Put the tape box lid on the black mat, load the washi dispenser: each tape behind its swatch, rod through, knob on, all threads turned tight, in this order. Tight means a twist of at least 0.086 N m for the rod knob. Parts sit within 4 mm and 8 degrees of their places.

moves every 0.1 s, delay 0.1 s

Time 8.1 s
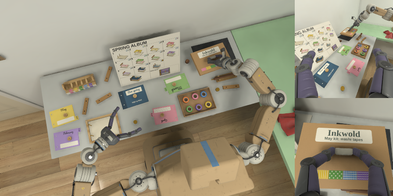C578 R607784378478577560594500535034t500474646i500525646e660737299 L479734274567524570573495432126t500575646i500426647e427742170

B530482506
B524485505
B518488504
B511493503
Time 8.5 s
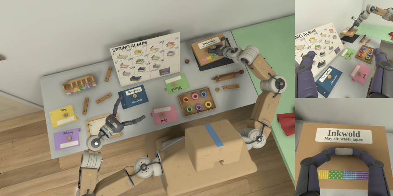C578 R609784394476577560593500537034t500474646i500525646e663737315 L482734287566524571574495433126t500575646i500426647e433742182

hold
hold
hold
hold
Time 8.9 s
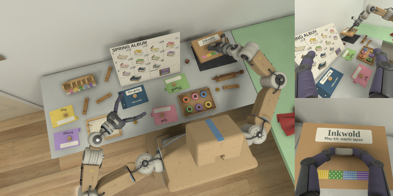C578 R609784397476577560593500537034t500474646i500525646e664737319 L483734289566524571574495433126t500575646i500426647e434742185

hold
hold
hold
hold
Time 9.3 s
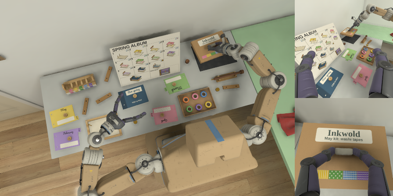C578 R609784397476577560593500537034t500474646i500525646e664737319 L483734290566524571574495433126t500575646i500426647e434742185

R507506500500502500500
R514516501500503500500
R522528502500505500500
R529536503500507500500
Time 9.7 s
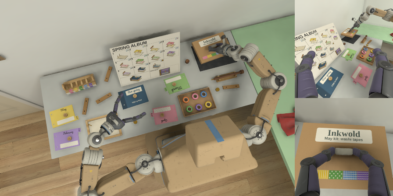C578 R612789398478577560594500534034t500474646i500525646e665739319 L483734289566524571574495433126t500575646i500426647e434742185

R525532503500507501500
R517520502
R508509500501502500500
hold
